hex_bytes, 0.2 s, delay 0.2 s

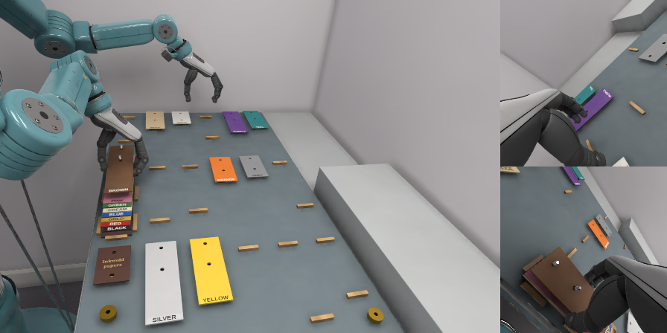R -253 454 683, -14 96 -23, 96 19 20, 45, tips 15 16 124, 21 75 125, 4 77 126. L -109 408 1040, 0 100 0, -97 0 -24, 65, tips 15 -7 124, 22 -86 126, 4 -87 126. Base. Camera 512, 5 52 85, 99 -10 0

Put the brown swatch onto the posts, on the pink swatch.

800800800800800800B0C80182A7F1800800800800800800800800800800800800523800800800800800800800800800800800800
